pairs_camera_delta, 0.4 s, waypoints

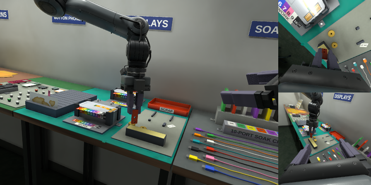R 233 -11 401, -47 -1 88, 80 -42 43, 94. L -18 63 632, -6 99 16, 92 -1 39, 21. Base. Camera 316, 10 -96 -25

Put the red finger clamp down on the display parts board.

R: position x=+0 y=+0 z=+0 | L: position x=+47 y=-1 z=+25 rotation rx=-3.5 ry=+23.6 rz=+6.4 grip=-21
